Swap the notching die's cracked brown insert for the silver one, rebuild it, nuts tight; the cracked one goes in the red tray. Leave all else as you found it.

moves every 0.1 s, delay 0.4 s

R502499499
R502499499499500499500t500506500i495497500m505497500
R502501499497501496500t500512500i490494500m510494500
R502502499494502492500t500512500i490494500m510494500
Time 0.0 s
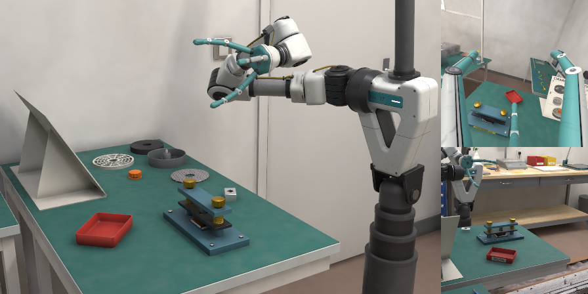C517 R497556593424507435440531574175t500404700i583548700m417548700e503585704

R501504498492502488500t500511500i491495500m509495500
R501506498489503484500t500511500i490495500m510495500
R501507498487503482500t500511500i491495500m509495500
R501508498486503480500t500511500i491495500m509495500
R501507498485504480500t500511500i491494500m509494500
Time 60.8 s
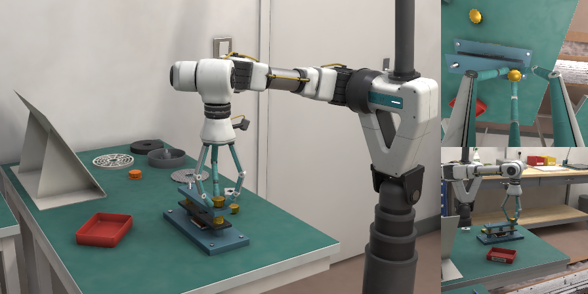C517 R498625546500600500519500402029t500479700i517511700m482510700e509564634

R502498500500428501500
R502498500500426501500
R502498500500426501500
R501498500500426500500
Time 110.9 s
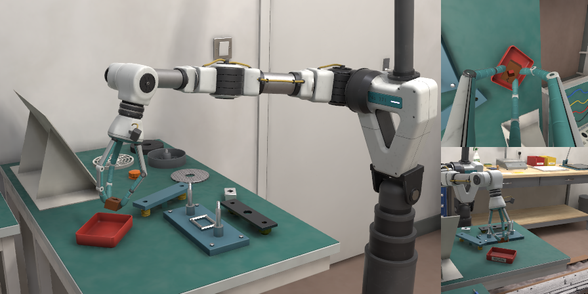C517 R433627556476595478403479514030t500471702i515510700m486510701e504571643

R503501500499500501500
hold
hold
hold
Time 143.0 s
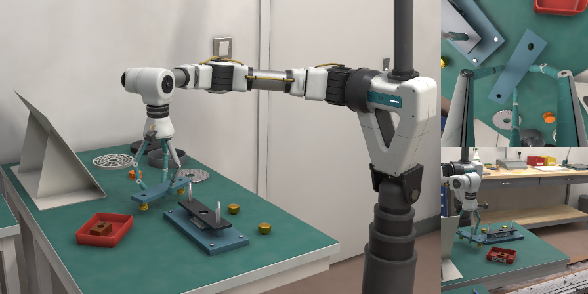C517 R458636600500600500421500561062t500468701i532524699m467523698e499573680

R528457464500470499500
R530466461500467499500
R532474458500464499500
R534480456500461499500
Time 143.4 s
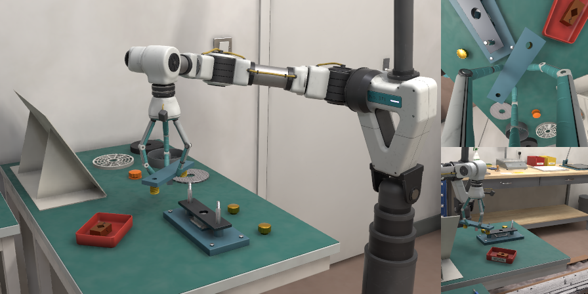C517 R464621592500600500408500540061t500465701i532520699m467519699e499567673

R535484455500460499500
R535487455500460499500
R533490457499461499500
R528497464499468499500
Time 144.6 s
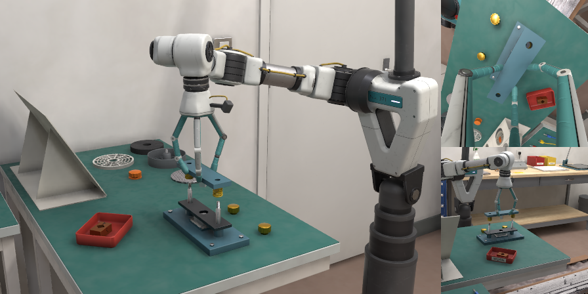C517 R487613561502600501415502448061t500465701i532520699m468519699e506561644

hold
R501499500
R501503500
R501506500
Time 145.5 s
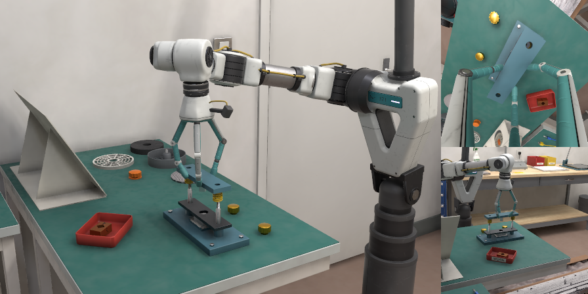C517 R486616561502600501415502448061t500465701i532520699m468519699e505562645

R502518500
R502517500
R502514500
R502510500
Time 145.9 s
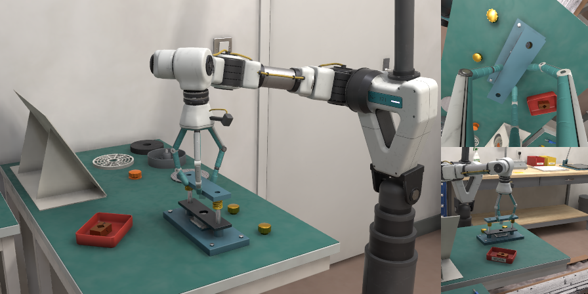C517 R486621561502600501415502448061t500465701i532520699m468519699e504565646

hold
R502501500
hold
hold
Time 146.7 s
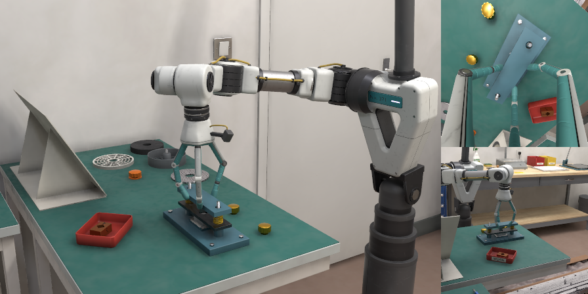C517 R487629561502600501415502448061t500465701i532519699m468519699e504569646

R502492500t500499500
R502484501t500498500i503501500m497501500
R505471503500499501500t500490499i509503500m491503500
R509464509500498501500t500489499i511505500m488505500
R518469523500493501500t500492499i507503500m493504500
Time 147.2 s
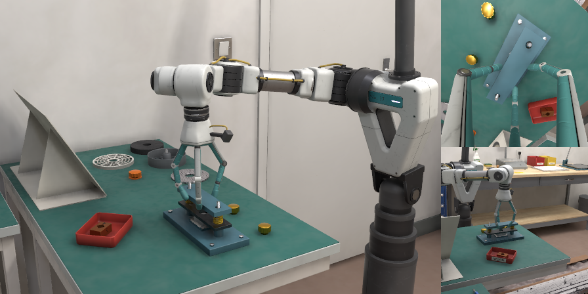C517 R486630561502600501415503448065t500462701i533521699m467521699e504569646

R528482537499489501500t500498499i501501500m499501500
R535500546499486501500i498499500m503499500
R537513550499486501500t500501500
R537524549500486500500m501499500
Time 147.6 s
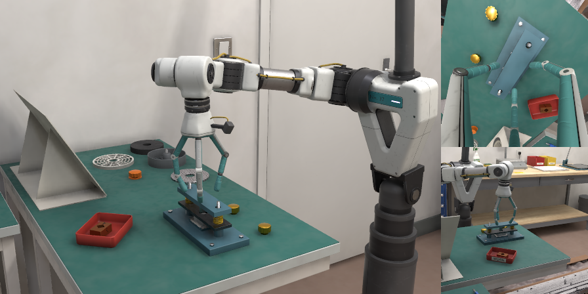C517 R487625561502600501415502448078t500455701i539523699m461523699e504566647

R535530545500487500500e494516547
R529533536500489500500
R522533527500492500500
R514529515501495499500
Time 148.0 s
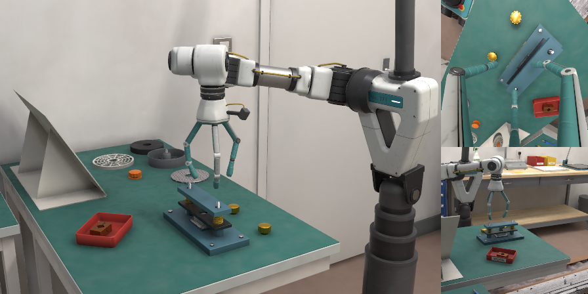C517 R495620572500600500421500438086t500451699i543525700m457525699e501566661

R507523507
R503513502
hold
hold
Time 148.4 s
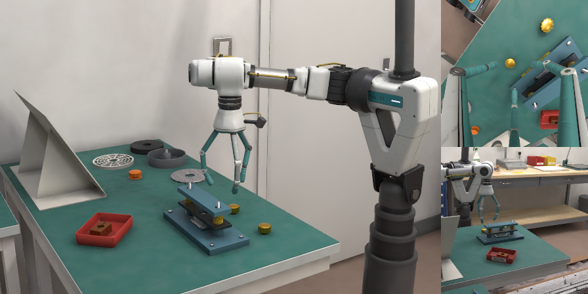C517 R505631587499600499431499427085t500452700i542525700m458524699e499571675

hold
hold
R502505499t500506500i495497500m505497500
R503512499t500511500i490494500m510494500
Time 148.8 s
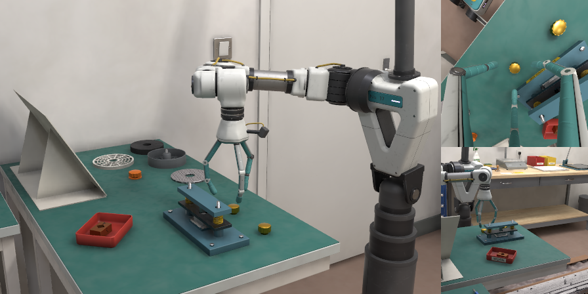C517 R507637589500600500433500426085t500452700i542525700m458524699e499574676

R504520499t500512500i490494500m510494500
R504524499t500512500i490494500m510494500
R503522500t500502500i498499500m502499500
R502517500t500506498i492495498m508496498
R501510500499500501500t500503500i498499500m502499500
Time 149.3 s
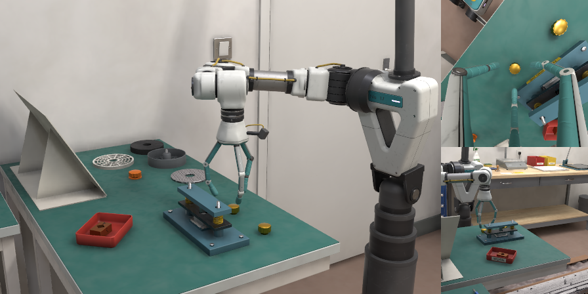C517 R507638589500600500433500426078t500455700i540523700m460523699e499575676

Rt500505500i496498500m504498500
Rt500501500i498499500m502499500
Rt500509498i488493497m512493497
Rt500501500i499499500m501500500
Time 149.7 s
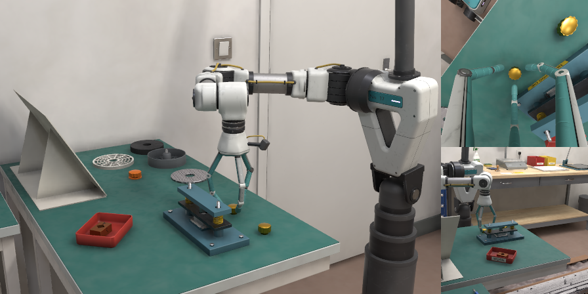C517 R508645589500600500433500426054t500467699i529517699m471517699e498578676

Rt500506499i494496499m506496499
Rt500496501i505503502m495503502
hold
Rt500502501i498499501m501499501
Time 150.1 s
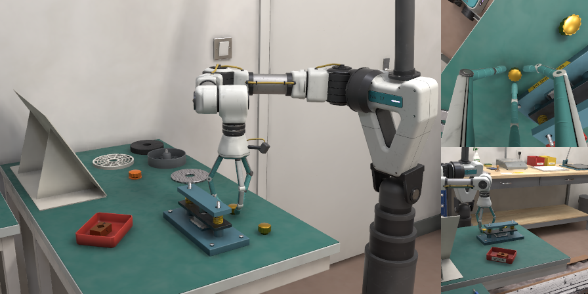C517 R507647589500600500433499426040t500473699i523513698m477513698e498579677

Rt500504500i496498500m503498500
Rt500504500m504498500
Rt500504500i496498500m504498500
Ri496498500
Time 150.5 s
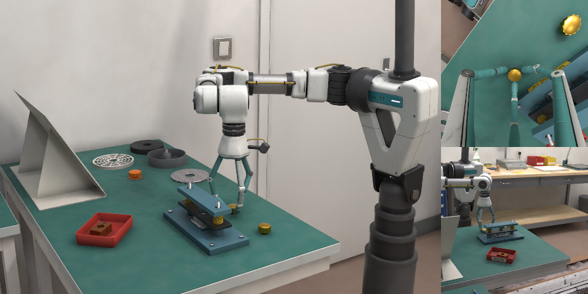C517 R507647589500600500433499426040t500473699i523513699m477513699e498579677

Rt500504500i501500500m504498500
Rt500503499i495497498m504498499
Rt500509497i487492495m512493496
Rt500510496i483490494m514491494
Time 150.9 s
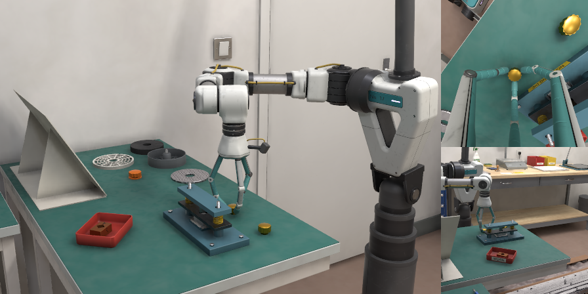C517 R507647589500600500433499426030t500479699i519511700m482511699e498579677

Rt500510497i485491495m514492495
R502495500
R502487499
R500477499
R496468497500499500500
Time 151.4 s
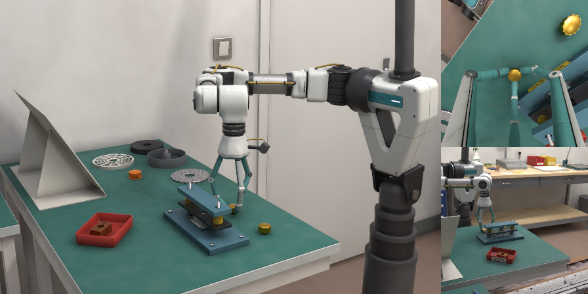C517 R507647589500600500433499426027t500481699i518510699m483510699e498579677

R489461495
R478456491501497500500t500511497i484491495m516492495
R469453487501496500500t500513496i482490494m518491493
R462451484501495500500t500515495i480488492m520489492
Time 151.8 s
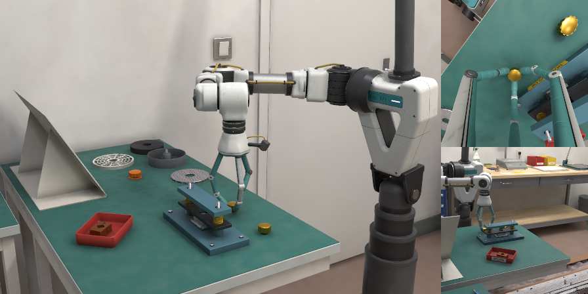C517 R507644588499600500433499426027t500480699i517510699m483510699e498578677

R458451482500495500500
R454453481500495500500
R456463482500495500500t500514496
R460478484500495501500
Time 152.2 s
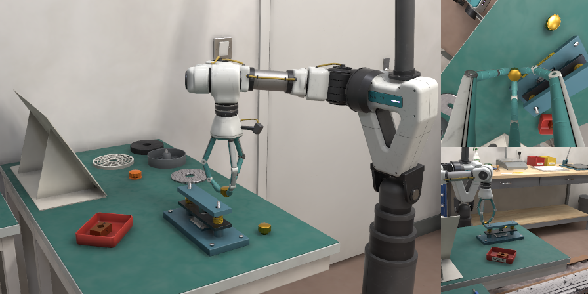C517 R501632586500600500435500424027t500481698i517510699m483510699e499572674

R471494488
R483506493
R493509497
R499507499
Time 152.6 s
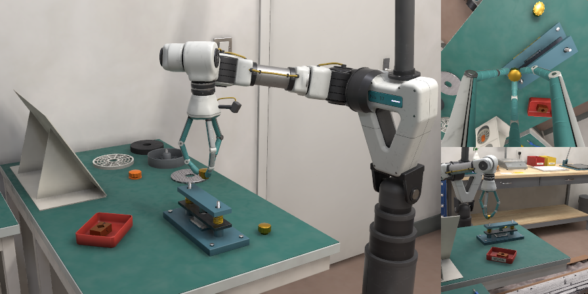C517 R487617580501600500439501421026t500481698i517510699m483510699e500566666

Rm521490492
hold
hold
R502503501
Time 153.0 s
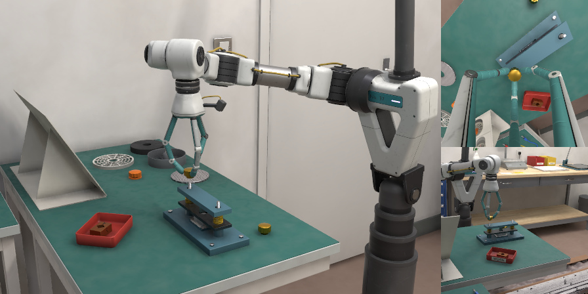C517 R480617577500600501441501419026t500481698i517510699m483510699e501565661

R502506501
R502509501
R501509500
R501509500
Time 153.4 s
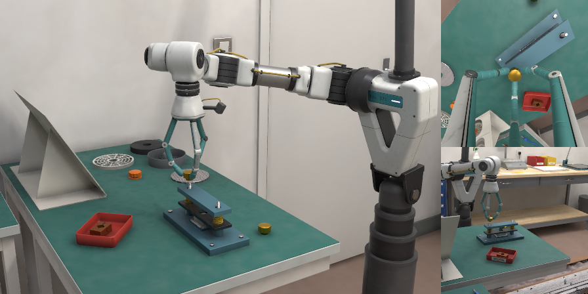C517 R479618577500600500441500419026t500481698i517510699m483510699e501566661

R501508500
R502505500
hold
hold
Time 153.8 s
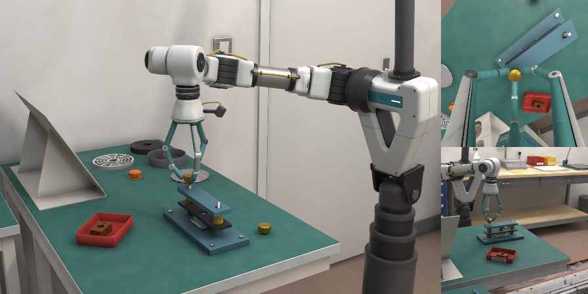C517 R479621578500600500441500419026t500481698i517510699m483510699e500567662

R501500500500507500500e500499501
R501500500500517500500
R501500500500536500500
R502500500500553500500
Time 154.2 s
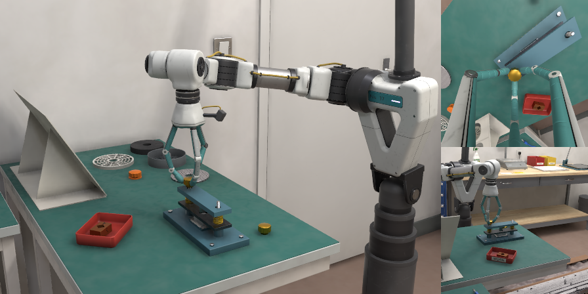C517 R479623577500600500441500419026t500481698i517510699m483510699e500568662

R502500500500565500500
R502500500500571500500i479490493m519488493
R501500500500573500500
R501500500500574500500
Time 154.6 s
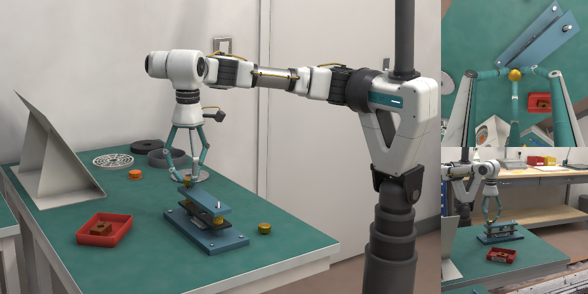C517 R479623578500600500430500429026t500481698i518509699m484511698e500567663

R501500500500574500500e500499499
R501500500500574500500
R501500500500574500500
R501500500500574500500
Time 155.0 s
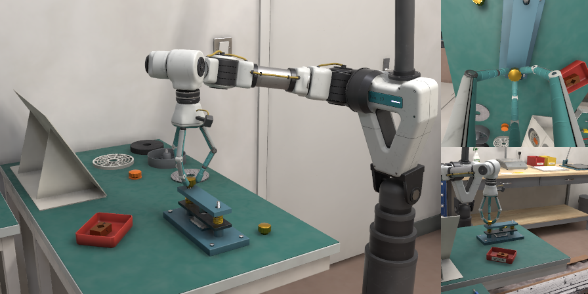C517 R479623578500600500401500483026t500481698i518510699m484510699e500567663

R501500500500573500500
R501500501500573500500
R501500501500573500500e500498500
R501500501500574500500
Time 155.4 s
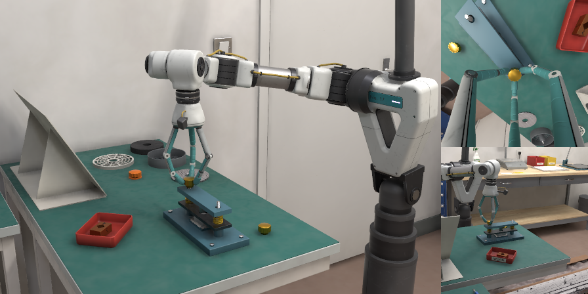C517 R479623577500600500420500560026t500481698i517510699m484510699e500567663

R501500501500574500500
R501500501500574500500
R501500501500573500500
R501500500500573500500
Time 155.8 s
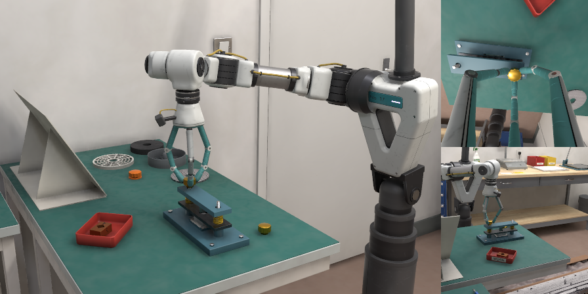C517 R479623577500600500497500600026t500481698i517510699m484509699e500566663

R501500500500573500500
R502500501500574500500e500497499
R502500501500574500500
R502500501500574500500
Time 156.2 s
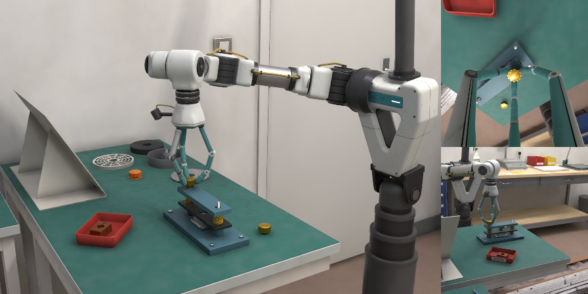C517 R479623577500600500570500572026t500481698i516510699m483509699e500566663

R501500501500573500500
R501500500500573500500
R501500500500573500500
R502500500500573499500
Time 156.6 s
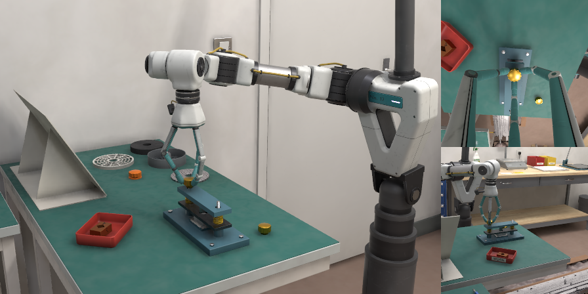C517 R479623577500600500600500499026t500481698i516510699m483509699e501565663

R502500500500573499500t500513496i481488492m521489491
R502500500500570500500e501496500
R502500500501551500500
R502500500501530500500
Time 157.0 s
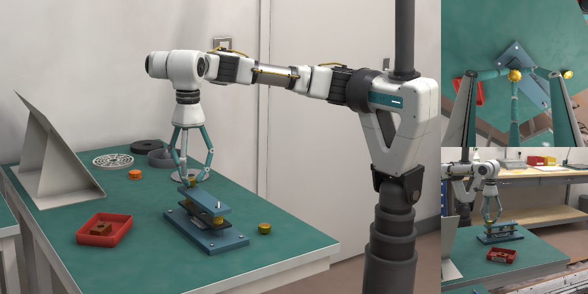C517 R479623577500600500569500428026t500481698i516510699m483510699e501564663

hold
R502500501500504500500
hold
hold
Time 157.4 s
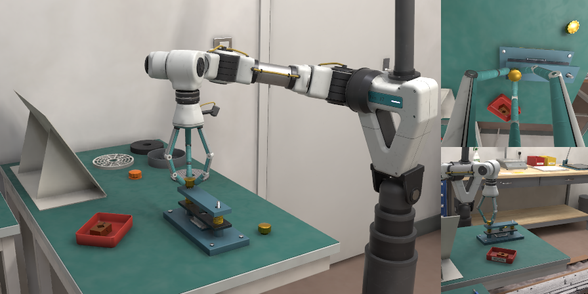C517 R479623577500600500508500400026t500481698i517510699m484510698e501563663

R502500500
R502498500500500500500
Ri479489492m520488492
hold
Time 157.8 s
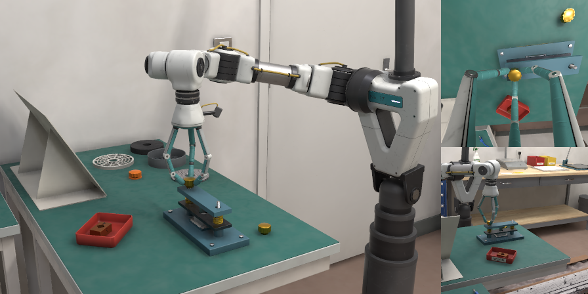C517 R479624578500600500491500400026t500481698i517510699m484510698e501562663

hold
hold
hold
hold
hold
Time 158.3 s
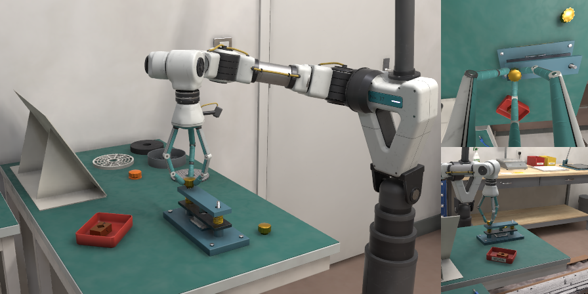C517 R479623577500600500491500400026t500481698i517510699m483510698e501562663

R502500500500497500500t500509497i485492495m514492495
R502500500500492500500t500503499i496498499m504498499
R502501500500483500500t500499500i501500500m500501500
R501500500500472500500t500499500i502500500m499501500
R501500500500456500500t500498500i502500500
R501499500500443500500t500497500i502501500m499501500
R502498500500434501500i502501500m498502500
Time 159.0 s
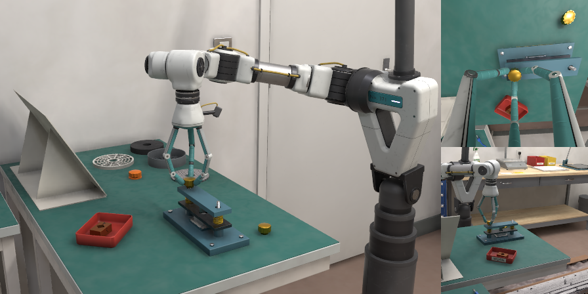C517 R479623578500600500495500400028t500481698i517511699m482510699e501562664

R502498500500430501500
R502498499500428501500t500499500i502501500
R501499499500428500500t500498500m499500500
R501499499500427500500t500498501
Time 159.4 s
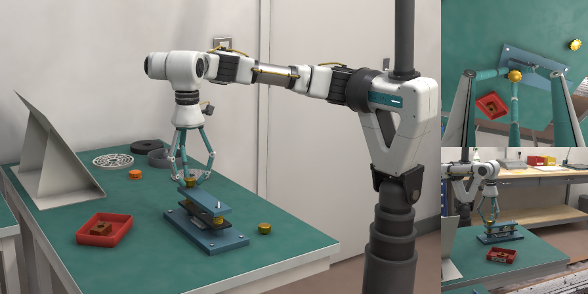C517 R479624578501600500542500409033t500478698i520512699m480511699e501563663

R501499500500427500500t500498501m499500501
R502499500500427501500m499501501
R502498500500428501500i501500500
R502498500500428501500e500499500
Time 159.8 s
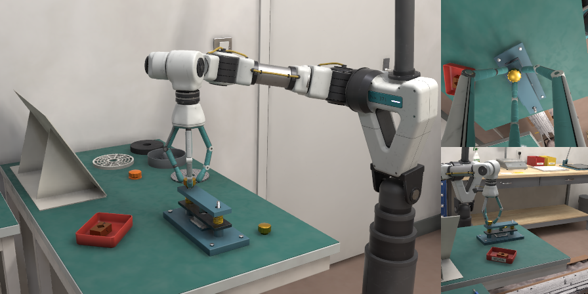C517 R479624577500600500594500465037t500476698i522513699m479513699e501564663

R502498500500428500500
R501498499500427500500
R501499499500427500500
R501499499500427500500
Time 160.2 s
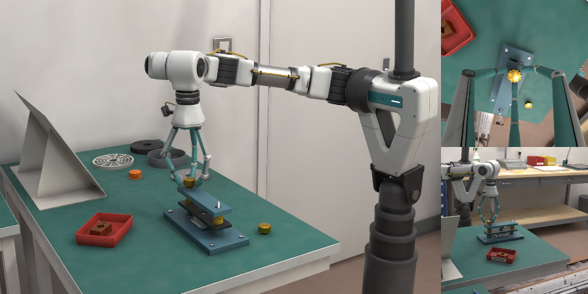C517 R479624578500600500591500542039t500474699i522513699m478513700e500566663

R502499500500428500500
R502498500500428500500
R502498500500427500500
R501498500500427500500
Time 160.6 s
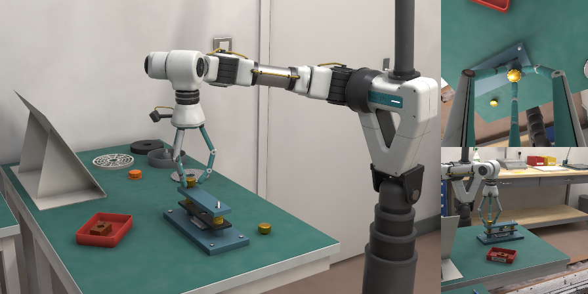C517 R479624577500600500533500594039t500474699i523513699m478513700e501565663

R501498500500427500500
R501499500500428500500
R502499500500428500500
R502499500500428500500
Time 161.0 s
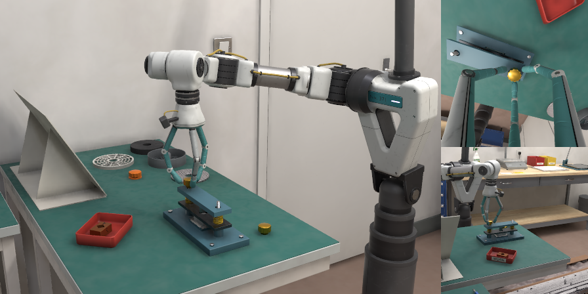C517 R479624577500600500456500590039t500474699i523513699m478513700e500566663

R502499499500427500500
R502498499500427500500e500501499
R502498499500427500500
R501498500500428500500
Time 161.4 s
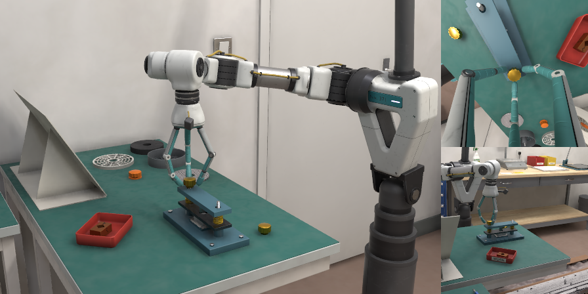C517 R479624577500600500409500541039t500474699i523513699m478513700e500567662

R501498500500431500500
R501499500500449500500
hold
hold
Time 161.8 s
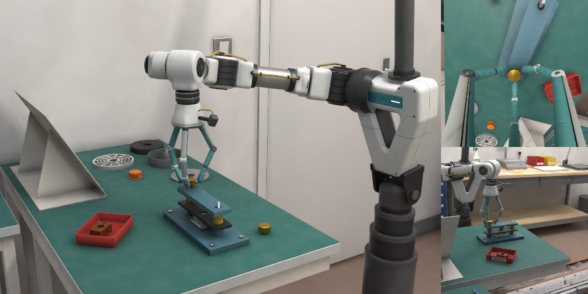C517 R479623577500600500411500455039t500474699i523513699m478513700e500567662

hold
hold
hold
R502499500500501500500t500505500i496498500m505497500
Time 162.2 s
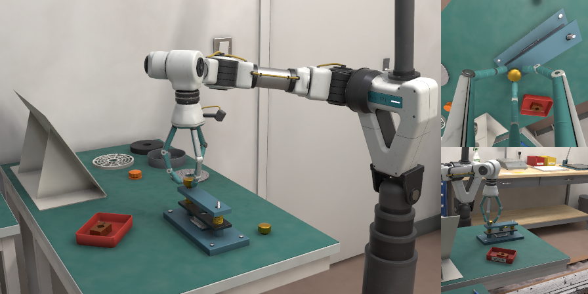C517 R479623577500600500446500416039t500474699i523513699m478513700e500568662

R502499500500502500500
R502498500500505500500t500505500m505497500
R502498500500508500500t500505500i497498500m505497500
R502498500500513500500t500501500i497498500m501499499
R502499500500520500500t500499500i501500500m500499499
